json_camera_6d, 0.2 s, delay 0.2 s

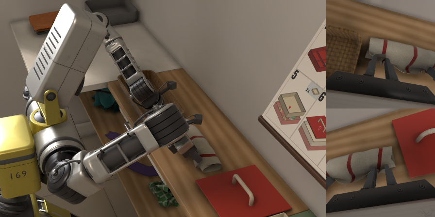R 103 149 1599, 52 58 62, 35 52 -78, 24. L 42 61 1729, 52 58 63, 36 52 -78, 24. Base. Camera 1045, 1 -83 -55
{"right": {"position": [0.103, 0.149, 1.599], "rotation": [0.775, -0.628, -0.068, 0.353, 0.519, -0.778], "gripper": 0.024}, "left": {"position": [0.042, 0.061, 1.729], "rotation": [0.773, -0.631, -0.065, 0.359, 0.519, -0.776], "gripper": 0.024}, "base": [0.000, 0.000, 0.000]}

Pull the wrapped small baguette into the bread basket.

{"right": {"position": [0.064, 0.133, 1.541], "rotation": [0.832, -0.554, 0.007, 0.353, 0.520, -0.778], "gripper": 0.024}, "left": {"position": [0.023, 0.040, 1.697], "rotation": [0.711, -0.681, 0.173, 0.569, 0.413, -0.711], "gripper": 0.024}, "base": [0.000, 0.000, 0.000]}
